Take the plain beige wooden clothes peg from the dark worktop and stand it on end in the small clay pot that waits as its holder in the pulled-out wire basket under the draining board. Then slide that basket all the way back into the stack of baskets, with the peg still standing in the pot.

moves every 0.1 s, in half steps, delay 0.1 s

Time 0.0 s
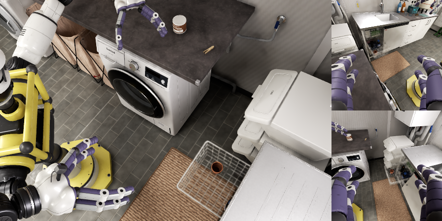C561 R433720308566557549562495422202t529383735i529616735m471616735r471384735e328742185 L452744482528556422408492462202t529617735i529383734m471383734r471617734e327746584

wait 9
Rt500501500i500499500m500499500r500501500 Lt500499500i500501500m500501500r500499500
R500504500t500512500i500488500m500488500r500512500 L504500501500498500500t500488500i500512500m500512500r500488500
R501508498502500501500 L508502500501496503500t500488500i500512500m500512500r500488500
R503514499504498499500t500510499i500489499m500489499r500511499 L512502502503494503500t500490500i500511500m500511500r500489500
R503518497506498500500t500506499i500490499m500490499r500510499 L516504501503490505500t500494500i500511500m500511500r500489500
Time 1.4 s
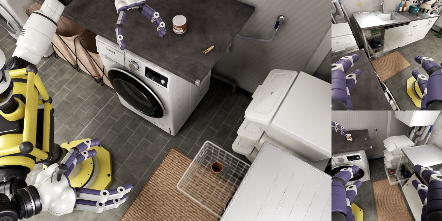C561 R433721308566557549562495422184t529395735i529605735m471605735r471395735e328743185 L453745482528557423409491460185t529605735i529395735m471395735r471605735e328745584

R503522497506498500500t500505500i500489500m500489500r500511500 L521504500505488506500t500495500i500511500m500511500r500489500
R503522499506496500500t500506500i500488500m500488500r500512500 L525504501506486506500t500495500i500511500m500511500r500489500
R505528497506496500500t500508500i500488500m500488500r500512500 L529504501506484506500t500493500i500511500m500511500r500489500
R504532495509496499500t500508500i500488500m500488500r500512500 L531506501506482508500t500492500i500511500m500511500r500489500
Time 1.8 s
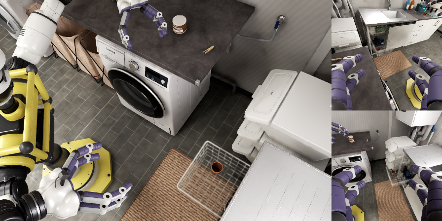C561 R433726307565554553564499423162t529403734i529590735m471590735r471410735e329751183 L458746483532560427413489452164t529598735i529408735m471408735r471592735e329743582

R504538495511496499500t500508500i500488500m500488500r500512500 L532508504508480509500t500492500i500511500m500511500r500489500
R506542494513496500500t500509500i500488500m500488500r500512500 L535506502508480509500t500491500i500511500m500511500r500489500e508466480
R506542495513494500500t500509500i500488500m500488500r500512500 L535506502508480509500t500491500i500511500m500511500r500489500
R507544498513494500500t500510500i500488500m500488500r500512500 L534506504508480509500t500491500i500512500m500512500r500488500
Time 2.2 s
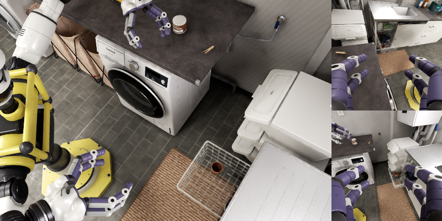C561 R434733307564549559566504425135t529415734i529575734m471575734r471425734e332765180 L465747483537566435421485440138t529586735i529423735m471423735r471578735e332737578

R508546496513494500500t500510500i500488500m500488500r500512500 L534508504508480507500t500491500i500512500m500512500r500488500
R508548496513494500500t500510500i500488500m500488500r500512500 L535508502508480507500t500490500i500512500m500512500r500488500
R509546497512494502500t500510500i500488500m500488500r500512500 L534506500506480506500t500490500i500512500m500512500r500488500
R509546499510494501500t500511500i500488500m500488500r500512500 L535506502506478506500t500491500i500512500m500512500r500488500
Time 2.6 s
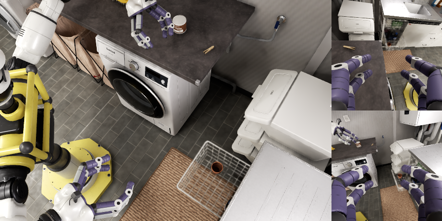C561 R436743306562543566569511429107t529428734i529560734m471560734r471440734e334784179 L473749485541572443431483429111t529574735i529437735m471437735r471563735e335732573

R511546499510494501500t500512500i500488500m500488500r500512500 L537508503506478506500t500489500i500512500m500512500r500488500
R511544499512494502500t500512500i500488500m500488500r500512500 L535508502507480504500t500489499i500512492m500512492r500488492e511466470
R513544500512494502500t500512500i500488500m500488500r500512500 L535506502507480504500t500488500i500512485m500512485r500488485
R513544500512494502500t500512500i500488500m500488500r500512500e495570509 L535506502507478504500t500488500i500513478m500513478r500487478
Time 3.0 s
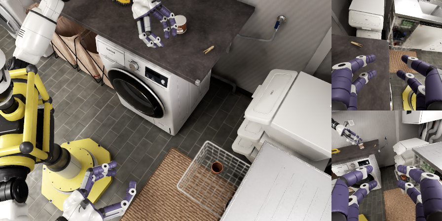C561 R438752307558537572572517433077t529443734i529546735m471546735r471454735e336801180 L480751486545576453443483419080t529560734i529454730m471454730r471546730e339726567

R514546502510494501500t500512500i500488500m500488500r500512500 L535508502507478504500t500488495i500511484m500511484r500489484
R515544505510496501500t500512500i500488500m500488500r500512500 L535508502507478504500t500488486i500510492m500510492r500490492
R517542505510496501500t500512500i500490500m500490500r500511500 L535506502507478504500t500489481i500508498m500508498r500492498
R517542505510494501500t500512500i500495500m500495500r500505500 L535508502508478502500t500489482
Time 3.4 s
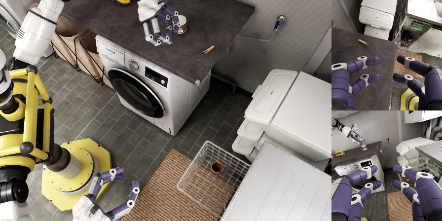C561 R441761308555532577574523437046t529459734i529531735m471531735r471469735e335815182 L488753487548580463457484411049t529543724i529468711m471468711r471532711e342721560

R519540506510494503500t500512500i500497500m500497500r500503500 L535508500506478502500t500490490
R520540508508494502500t500501499i500496499m500496499r500504499 L535508500506478502500t500492496
R522538511508496502500t500507497i500485495m500485495r500515495 L535506502506478502500t500503502i500503499m500502499r500498499
R524538510508496502500t500503500i500497499m500497499r500503499 L533508502506478502500t500497500i500499500m500499500r500501500
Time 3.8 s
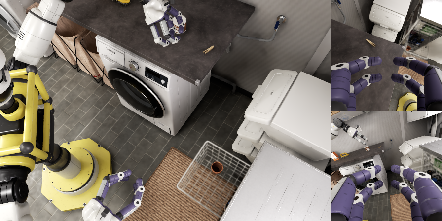C561 R445769309551527582577528442030t529469734i529525734m471525734r471475734e334824185 L496755488550583474473487405032t529530711i529473711m471472711r471527711e347716552

R526534512506496502500t500510498i500491497m500491497r500509497 L534508500506478500500i500499500m500499500r500501500e515474459
R526534512505496504500t500499502i500508503m500508503r500492503 L535510502506478500500m500499500
R525532514505496504500t500501500i500500501m500500501r500500501 L535508500506478500500
R529532515505496504500t500498502i500508503m500508503r500492503 L537510503504478499500
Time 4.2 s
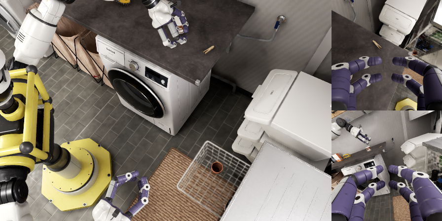C561 R450777312547525585578532447020t529475733i529521733m471521733r471480733e335828186 L503756489552584485488489401031t529528711i529472711m471472710r471528710e351712543

R531528516505496504500e509492499 L537510503505478497500
R530524520503496503500t500499501 L535508502505478497500
R530526518503496503500r500498500 L534508500507478498500
R532524518 L535510500507478498500
